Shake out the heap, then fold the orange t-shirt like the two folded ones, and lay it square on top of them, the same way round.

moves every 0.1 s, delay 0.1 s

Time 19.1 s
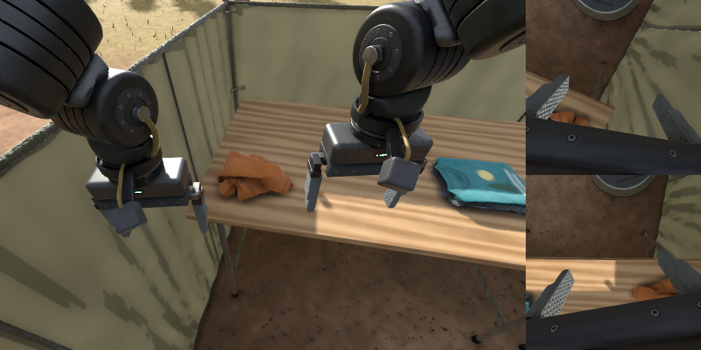C544 R534575310500600500400500494110e597497309 L463587307500600500400500494110e404499302 E496545

hold
E490499
E466495
E433490
E400486
E378483
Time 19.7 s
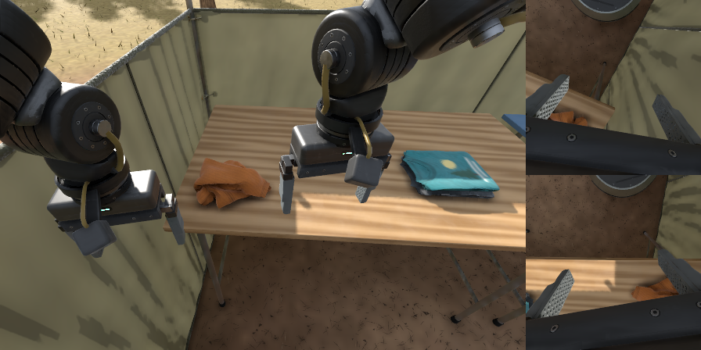C543 R517576315500600500404500472110e578498327 L448588297500600500404500472110e391500278 E484543

E372482
E383483
E412487
E447493
hold
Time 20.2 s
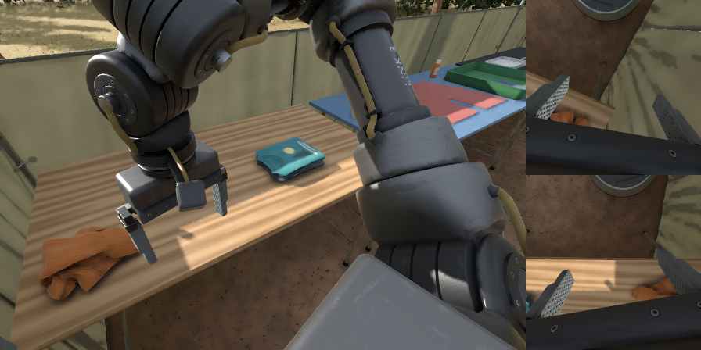C538 R472577310500600500431500427110e518499352 L422589260500600500432500427110e382501215 E453538

hold
hold
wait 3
E504501
E523509
E553521
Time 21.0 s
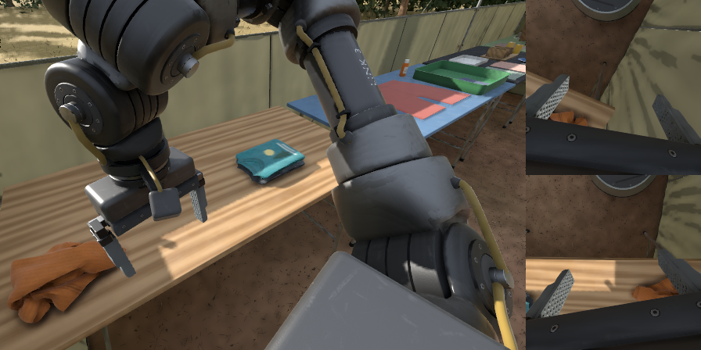C538 R468577309500600500435500424110e513499352 L421589256500600500435500424110e383502209 E450538

E588535
E616546
E632553
E631553
E614546
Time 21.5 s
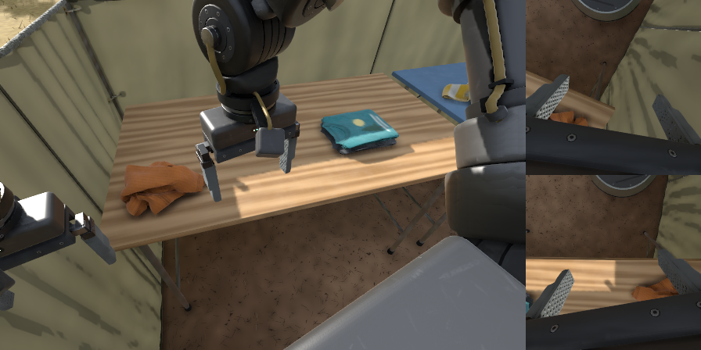C548 R504574317500600500409500458110e563496338 L439586289500600500409500458110e385498262 E475548

E582533
hold
hold
hold
hold
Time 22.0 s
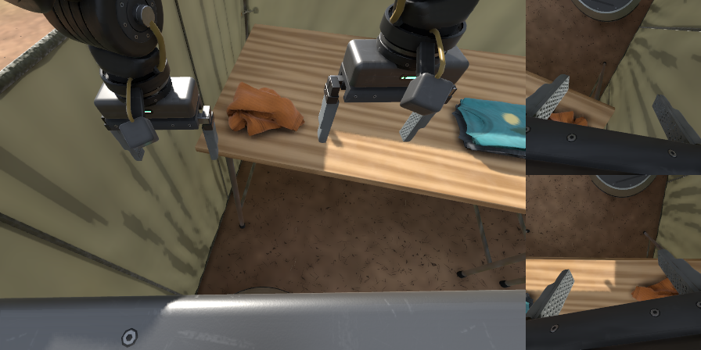C558 R539571310500600500400500500110e601493305 L468583312500600500400500500110e408495310 E500558

hold
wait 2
B500500498
B502500493
B504500484
B506500474
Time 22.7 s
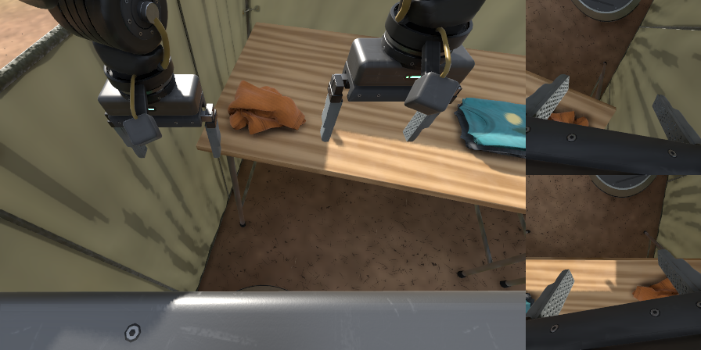C558 R540571310500600500400500500110e602493305 L469583312500600500400500500110e409495311 E500558

B508500464
R502500500 B510500456
L501500500 B512499448
B513499441
L501500500 B515499435
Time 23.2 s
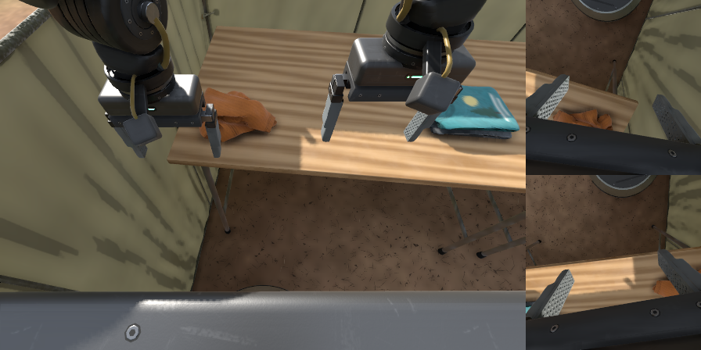C558 R540571310500600500400500500110e602493305 L469583312500600500400500500110e409495311 E500558

B516499430
L501500500 B517499424
R501500500 B518499420
B519498418
R501500499 L501499500 B519498416
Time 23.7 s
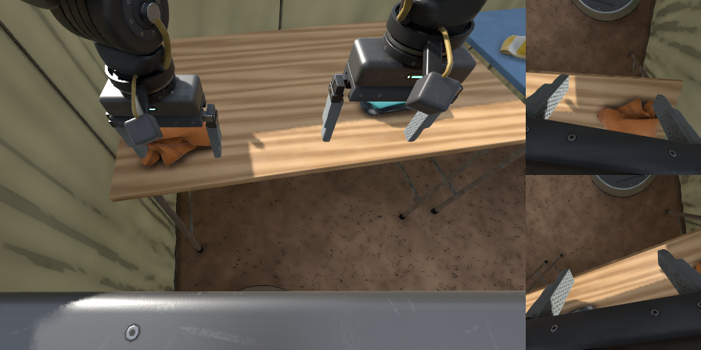C558 R540571310500600500400500500110e602493305 L469583312500600500400500500110e409495311 E500558

B519498415
B519498418
L500500499 B519498418
B519498420
B518499424
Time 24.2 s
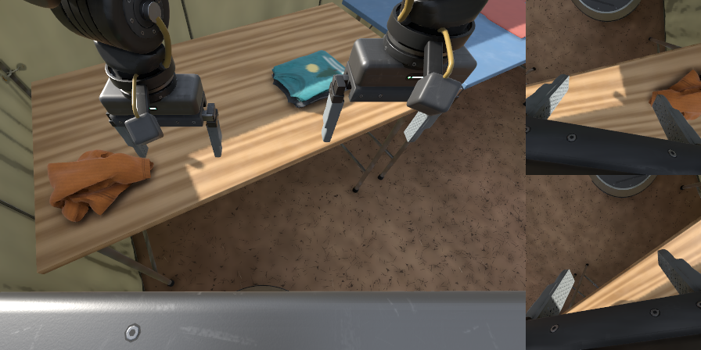C558 R540571310500600500400500500110e600493307 L469583312500600500400500500110e406495307 E500558

B516499429
B515499433
B513499440
B512499447
R499500500 B510499455
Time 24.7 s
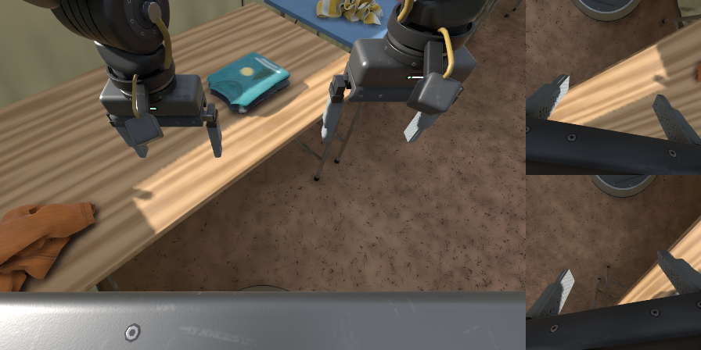C558 R540571310500600500400500500110e602493305 L469583312500600500400500500110e409495311 E500558

L499500499 B508499464
B506499473
B504499481
L499499499 B502499490
R499500500 B502499500
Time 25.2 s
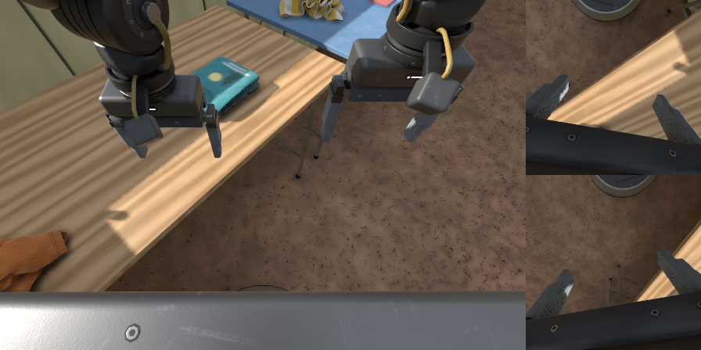C558 R540571310500600500400500500110e602493305 L469583312500600500400500500110e408495310 E500558

L498500500 B503500511
B505500522
R498500501 B508500532
L499500500 B511500542
B513500552
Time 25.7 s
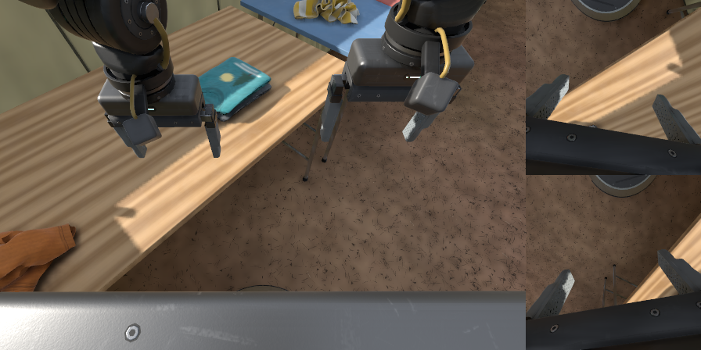C558 R539571310500600500400500500110e601493305 L468583312500600500400500500110e408495311 E500558

B515500561
B517501567
L499500500 B519501574
B520501578
R499500501 L499500500 B521501582
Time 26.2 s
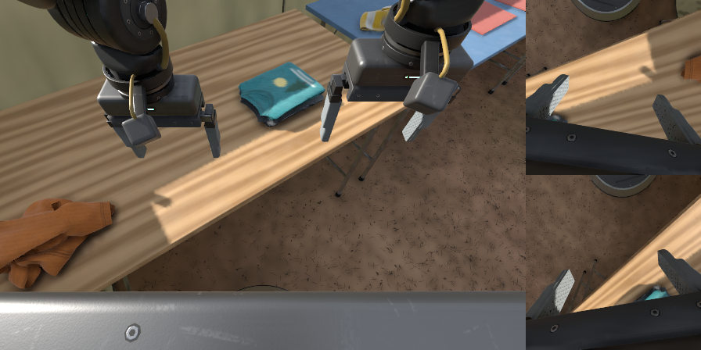C558 R539571310500600500400500500110e602493305 L468583312500600500400500500110e408495310 E500558

B522502587
B522502589
B523502588
R499499499 B522502585
B521502582
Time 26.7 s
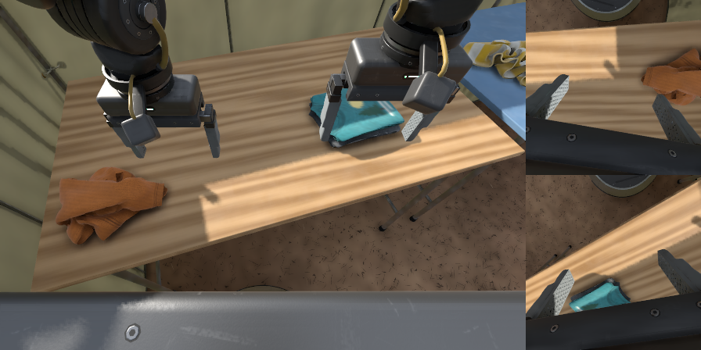C558 R539571310500600500400500500110e602493305 L468583312500600500400500500110e408495310 E500558

B520502578
B519501572
B517501565
B515501558
R501500499 B513501550
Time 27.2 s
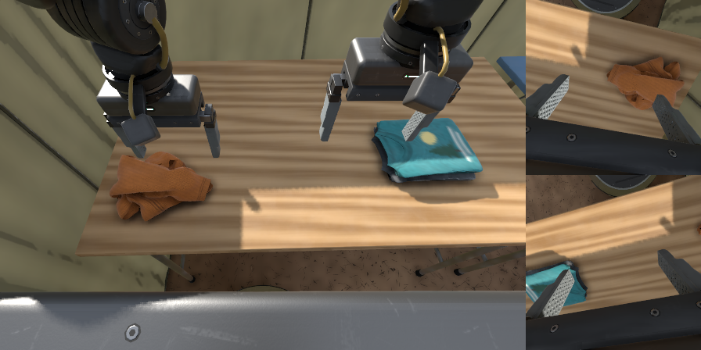C558 R539571310500600500400500500110e601493305 L468583312500600500400500500110e408495310 E500558

B510501539
B508501529
B505500518
R502500499 L502500500
hold
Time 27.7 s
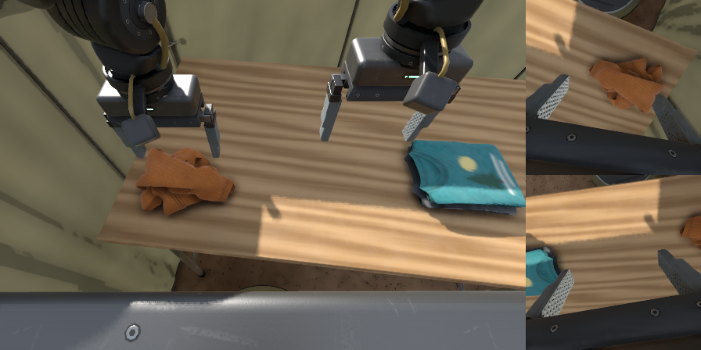C558 R539571310500600500400500500110e602493305 L468583312500600500400500500110e409495310 E500558

hold
hold
hold
hold
L501504501500496500497
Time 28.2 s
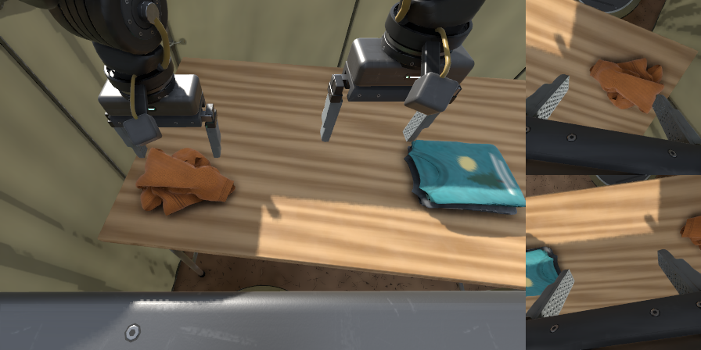C558 R540571310500600500400500500110e602493305 L468583312500600500400500500110e409495311 E500558

L502508501500492500491
L503512502500488500500
L504515504500485500491
L504516504500483500500
L504516504500482500494
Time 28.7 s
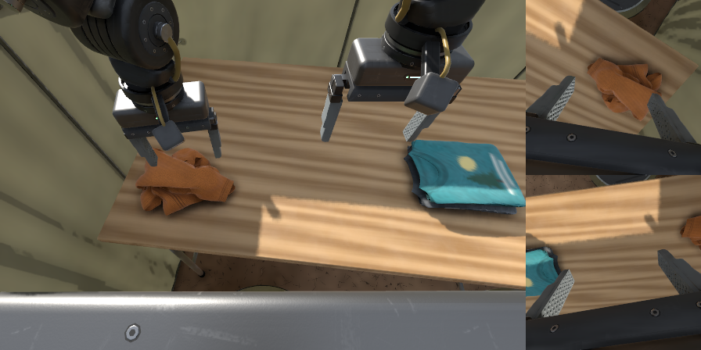C558 R540571310500600500400500500110e602493305 L470589314500600500402500481096e411498314 E500558

L504516503500483500500
L504517503500483500494
L504516503501483500500
L504517504500483500495
L505516504500483500500e508508507
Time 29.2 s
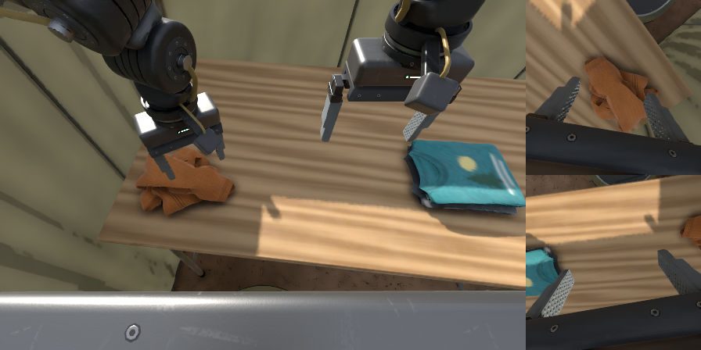C558 R540571310500600500400500500110e602493305 L472598316500600500414500449079e415506320 E500558

L505516504500483500496
L503513502501486500500
L502510501500490499500
L501505501500494499500
hold
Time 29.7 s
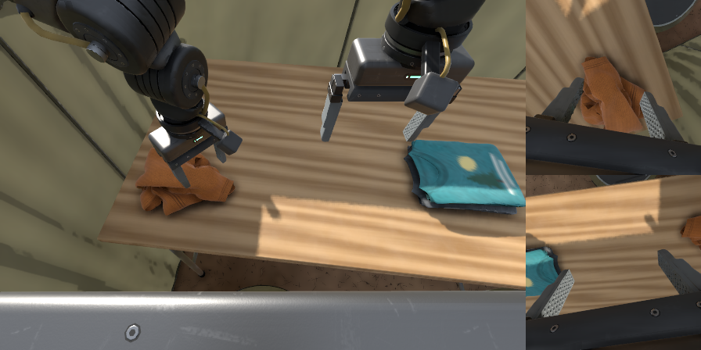C558 R540571310500600500400500500110e602493305 L474604317500600500428500431075e417510322 E500558

hold
hold
L500504500500496500497
L500508502500492500492
L500513503500487500500
L501516504500483500492
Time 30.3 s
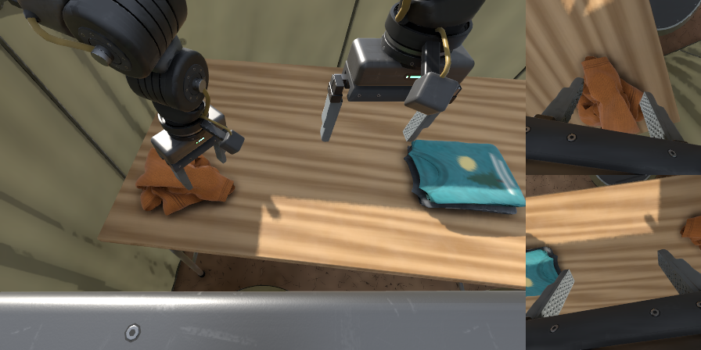C558 R540571310500600500400500500110e602493305 L474606318500600500433500425067e418513324 E500558

L501518504500481500500
L500517504500481500495
L500517503500481500500
L500517504501481500495
L500517504500481500500
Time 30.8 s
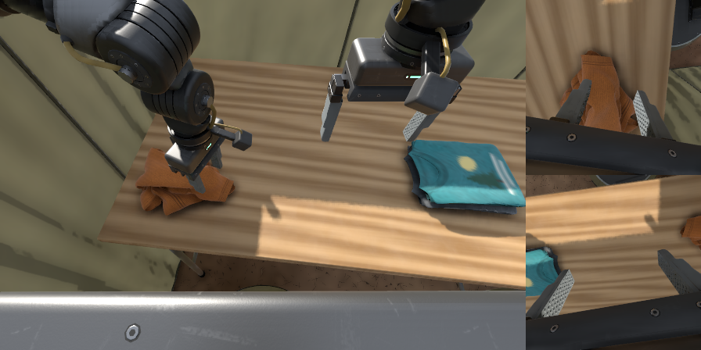C558 R540571310500600500400500500110e602493305 L474615319500600500459500409056e419519327 E500558

L501517504500482500497
L501515503500485500500
L500511502500489500500e504506502
L500505501500494500500
hold
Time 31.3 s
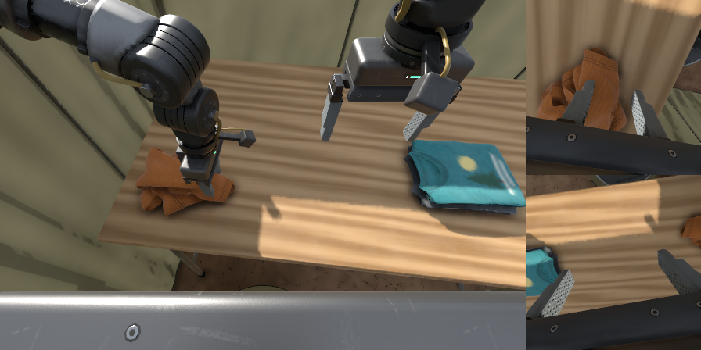C558 R540571310500600500400500500110e602493305 L474623321500600499488499401048e421526329 E500558

hold
hold
L500507500
L500516499
L500525499
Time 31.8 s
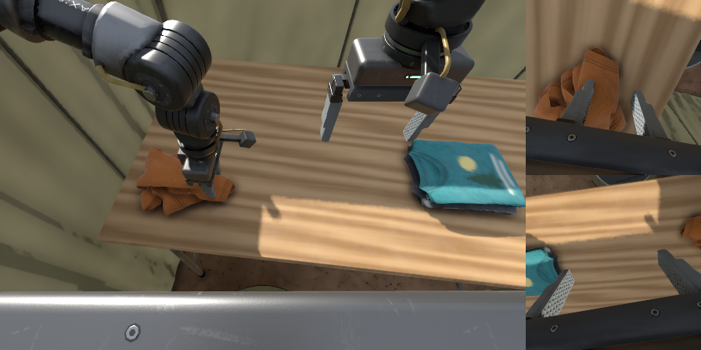C558 R540571310500600500400500500110e602493305 L474626321500600500489500401048e421528330 E500558

L500530500
L500533499
L500532499
L500528499
L501521499
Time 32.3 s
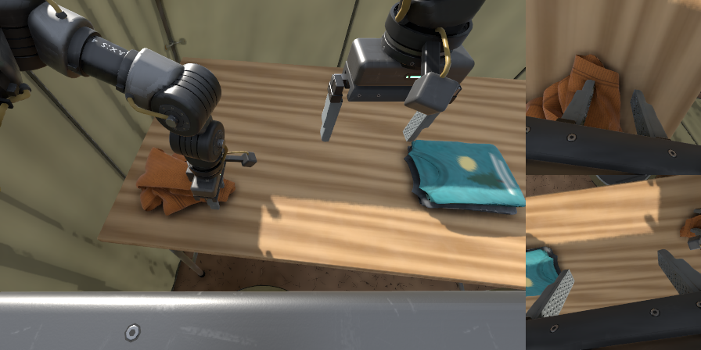C558 R540571310500600500400500500110e602493305 L474642321500600499489499401048e423542333 E500558

L501511499
L500509499500500500500
hold
hold
L500505499
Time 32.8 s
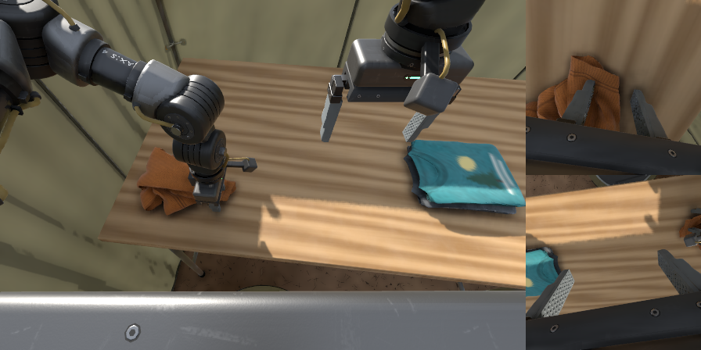C558 R540571310500600500400500500110e602493306 L474643321500600502489502401048e424543333 E500558

L500502499497500499493
hold
hold
L500502498
L500503498499500500493
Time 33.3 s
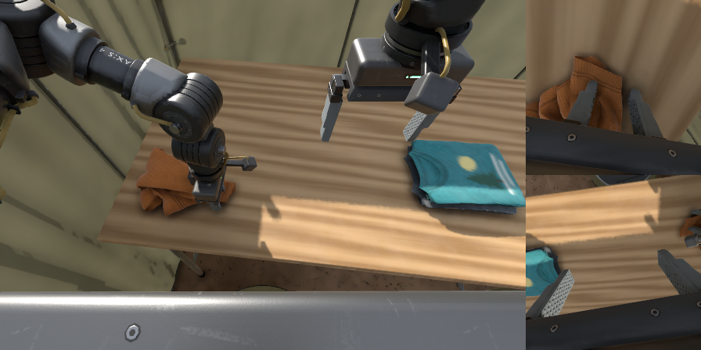C558 R540571310500600500400500500110e602493305 L474642321500600501489501401041e423543333 E500558

hold
L499503498498500500490
L499503498498500500490
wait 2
L499503498499500500494
hold
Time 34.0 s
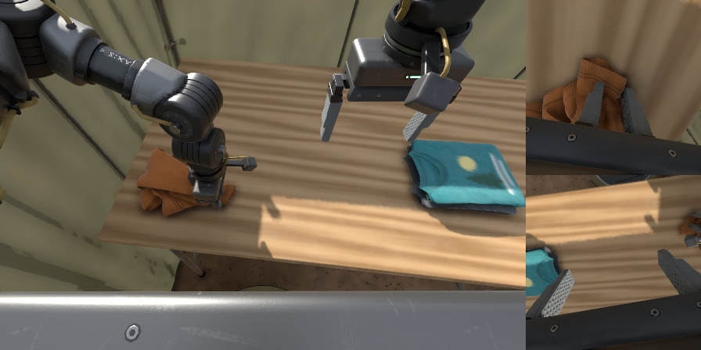C558 R540571310500600500400500500110e602493305 L474642321500600501489501401025e423543333 E500558

hold
L500503499
L500503499498500500493
hold
L499503498499500500495
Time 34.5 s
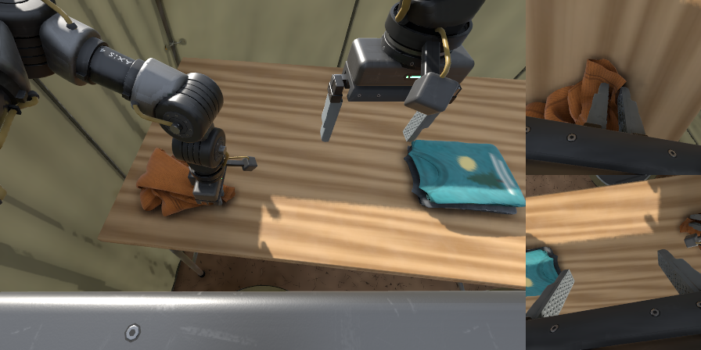C558 R540571310500600500400500500110e602493305 L475642321500600501489501401013e423543333 E500558

hold
hold
hold
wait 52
L500493498
L500483499
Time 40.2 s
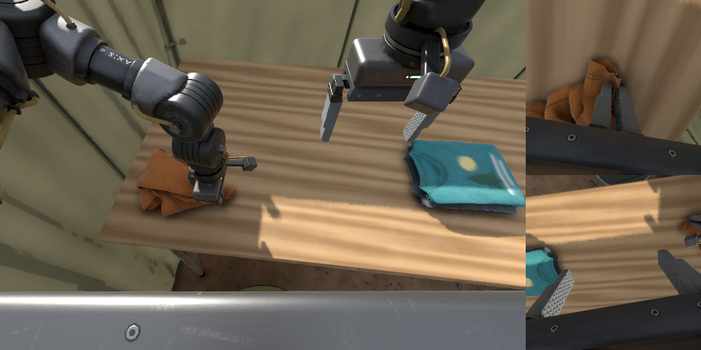C558 R540571310500600500400500500110e602493305 L475641321500600501489501401007e423542333 E500558

L501471500499500500495e498473496
L501462501e497466494
L502458501e497464492
L503459502e497466491
L504460504
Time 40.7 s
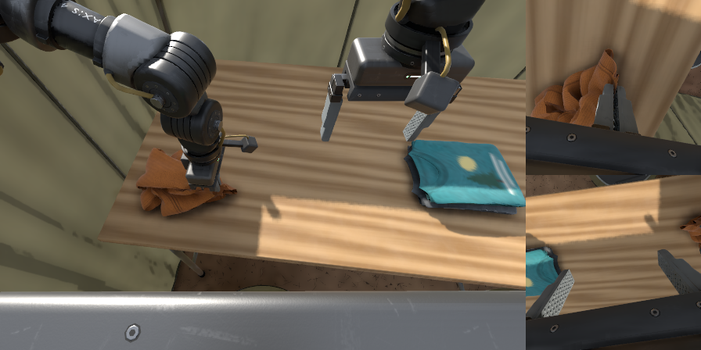C558 R540571310500600500400500500110e602493305 L475623321500600500489500401003e422526329 E500558

L506460506
L508460507
L509461508
L511461510
L513461512
